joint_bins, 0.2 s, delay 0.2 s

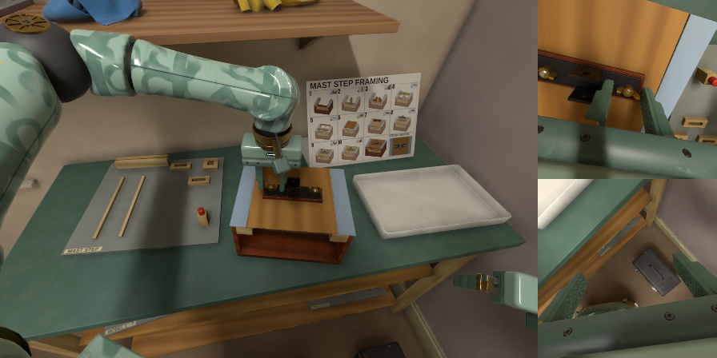R joints 34 68 -39 132 76 -94 82, 442 -311 103, 42 1 -91, 0 -100 -1, 110. L joints 112 32 -110 100 125 -90 108, 499 142 168, 0 0 -100, -27 96 0, 36. Torso joints 283. Base. Head 20 46. Camera 164 27 551, 65 24 -72, 34 -94 0

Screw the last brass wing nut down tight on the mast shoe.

128 128 128 128 128 128 128 255 130 128 125 128 128 132 149 84 128 128 128 128 128 128
